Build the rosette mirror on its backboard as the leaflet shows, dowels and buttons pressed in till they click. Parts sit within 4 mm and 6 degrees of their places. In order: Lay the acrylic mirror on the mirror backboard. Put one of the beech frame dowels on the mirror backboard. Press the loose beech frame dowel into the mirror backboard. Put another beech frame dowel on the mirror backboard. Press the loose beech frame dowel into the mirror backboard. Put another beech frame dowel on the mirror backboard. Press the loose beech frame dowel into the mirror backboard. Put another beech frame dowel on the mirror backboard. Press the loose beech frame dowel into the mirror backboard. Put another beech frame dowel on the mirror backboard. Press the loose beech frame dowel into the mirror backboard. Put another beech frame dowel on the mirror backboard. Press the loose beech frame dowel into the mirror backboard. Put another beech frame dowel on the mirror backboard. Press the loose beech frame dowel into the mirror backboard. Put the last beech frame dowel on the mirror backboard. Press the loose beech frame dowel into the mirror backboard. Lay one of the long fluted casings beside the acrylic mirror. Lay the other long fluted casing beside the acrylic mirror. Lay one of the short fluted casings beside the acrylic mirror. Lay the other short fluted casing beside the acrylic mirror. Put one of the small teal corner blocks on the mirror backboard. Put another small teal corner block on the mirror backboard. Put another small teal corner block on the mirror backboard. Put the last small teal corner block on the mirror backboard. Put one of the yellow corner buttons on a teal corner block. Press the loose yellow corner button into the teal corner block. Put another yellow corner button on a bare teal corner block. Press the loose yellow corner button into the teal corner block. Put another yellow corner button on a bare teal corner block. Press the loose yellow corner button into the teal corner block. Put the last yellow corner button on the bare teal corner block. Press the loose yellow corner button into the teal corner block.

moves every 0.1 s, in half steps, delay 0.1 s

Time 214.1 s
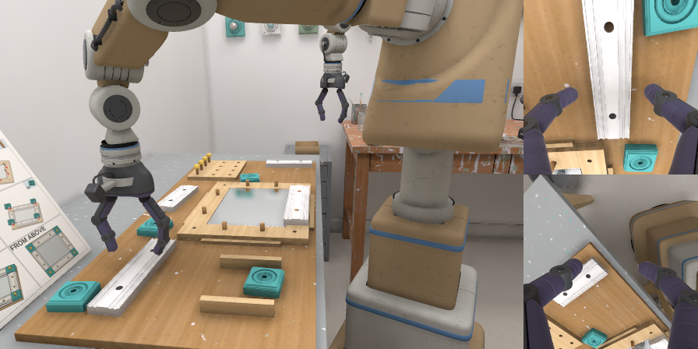C518 R557552559500600500565500424057t500463646i500536647e606463570 L442577390500600500402500518068t500543646i500458646e476480357

L502518501
L503530499
L503538499
L502532501
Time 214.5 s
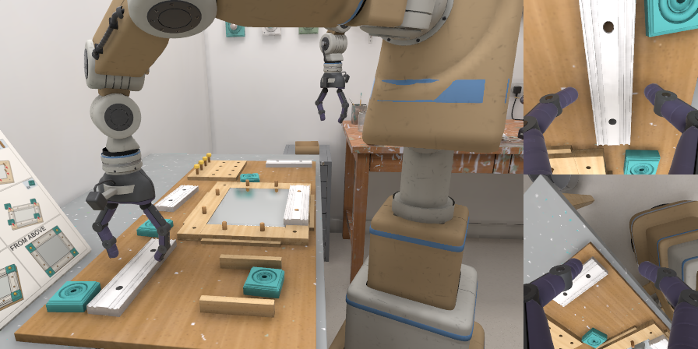C518 R557552559500600500565500424057t500463646i500536647e606463570 L442583391500600500402500518068t500542646i500458646e475484359

L500520500
L502510501500502500500
hold
hold
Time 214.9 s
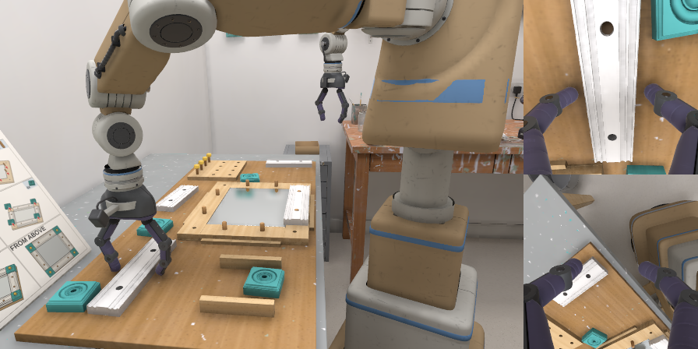C518 R557552559500600500565500424057t500463646i500536647e606463570 L442587391500600500402500519068t500542646i500458646e475485360

Lt500495500i500505500
hold
Lt500495500i500505500
Lt500495500i500505500
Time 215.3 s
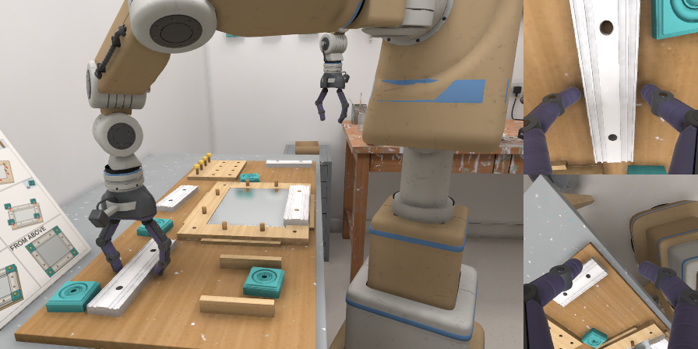C518 R557552559500600500565500424057t500463646i500536647e606463570 L442587391500600500402500519060t500538646i500462646e475485360

Lt500495500i500505500
Lt500495500i500505500
Lt500495500i500505500
Lt500495500i500500501
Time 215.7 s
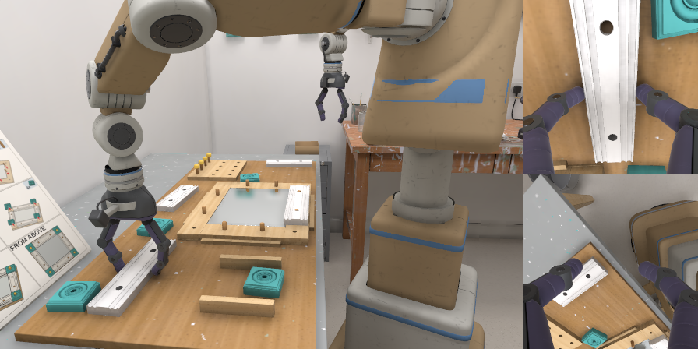C518 R557552559500600500565500424057t500463646i500536647e606463570 L442587391500600500402500519049t500532646i500466647e475485360

Lt500495499i500508499
Lt500489497i500518496
Lt500484495i500527492
hold
Lt500483495i500526492
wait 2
L503492499
L503488499
L502484501
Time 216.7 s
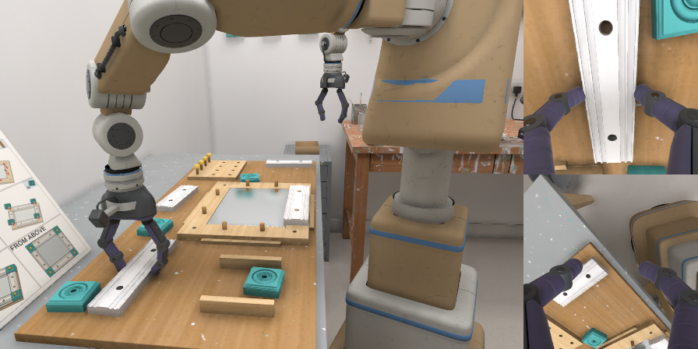C518 R557552559500600500565500424057t500463646i500536647e606463570 L442587391500600500402500519046t500531646i500468646e475485360

L501476503
L503452509
L507430523
L511434552500498500500
